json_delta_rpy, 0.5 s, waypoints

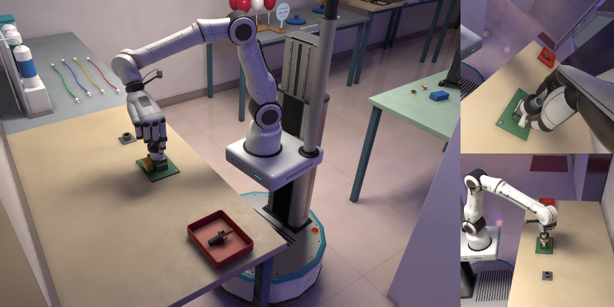R 515 -102 108, 2 0 -100, 10 99 1, 44, tips 21 22 177, 21 112 179, 9 62 105, -14 57 94, -30 55 84. Base. Camera 1058 938 866, -54 -62 -57, -76 65 1

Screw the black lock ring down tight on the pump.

{"arm": {"position": {"x": -1.2, "y": -1.2, "z": -1.0}, "rotation": {"roll": 0.1, "pitch": 0.9, "yaw": 0.0}, "grip": 0.25, "thumb": {"thumb_x": 0.0, "thumb_y": 9.0, "thumb_z": 0.0}, "index": {"index_x": 0.0, "index_y": -10.0, "index_z": 0.0}, "middle": {"middle_x": 0.0, "middle_y": -0.1, "middle_z": -0.7}, "ring": {"ring_x": 0.0, "ring_y": 0.0, "ring_z": -0.8}, "little": {"little_x": 0.2, "little_y": 0.0, "little_z": -0.1}}, "base": {"forward": 0.0, "left": 0.1, "turn_left": 0.0}}
